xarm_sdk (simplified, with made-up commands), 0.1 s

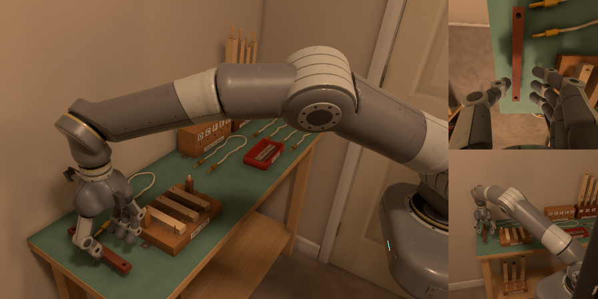R 739 187 74, -2 -4 -100, -31 -95 4, 40, tips 0 -38 180, 30 26 178, 0 26 178, -30 26 178. Camera 378 656 626, 21 -84 -50, -96 -27 5
arm.set_servo_cartesian([739.2, 187.4, 74.0, 177.5, 0.2, -18.1])
arm.set_gripper_position(222)
arm.move_thumb(0.0, -37.6, 179.6)
arm.move_index(30.3, 25.6, 178.2)
arm.move_middle(0.0, 25.5, 178.1)
arm.move_ring(-30.3, 25.6, 178.1)

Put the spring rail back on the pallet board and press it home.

arm.set_servo_cartesian([766.8, 189.4, 68.8, 177.4, 0.3, -18.3])
arm.set_gripper_position(177)
arm.move_thumb(0.0, -28.6, 176.6)
arm.move_index(30.3, 25.7, 178.1)
arm.move_middle(0.0, 25.6, 178.1)
arm.move_ring(-30.3, 25.7, 178.0)
